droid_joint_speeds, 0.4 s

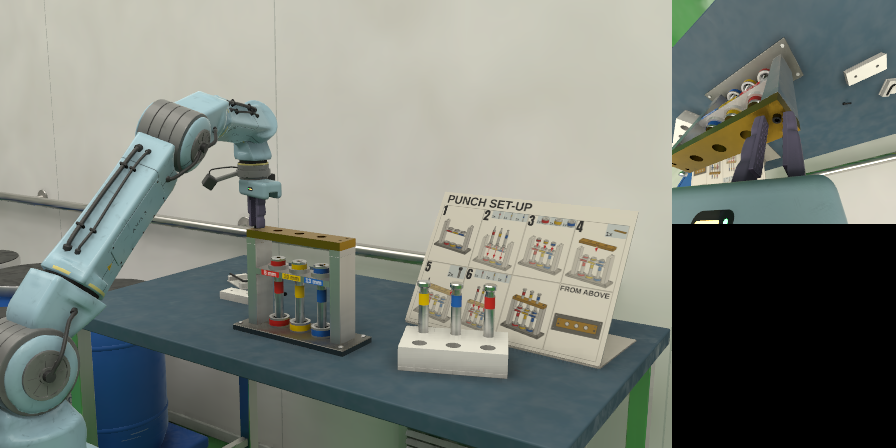R joints 4 40 29 61 -49 100 10, 653 112 227, 0 0 -100, 32 95 0, 19. Torso joints 376. Base. Camera -463 -901 497, 80 58 -18, 59 -81 0

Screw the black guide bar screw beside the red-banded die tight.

[0.16, 0.00, 0.28, 0.11, -0.14, -0.02, -1.87, 0.74, 0.000, 0.000, 0.000, 0.000]
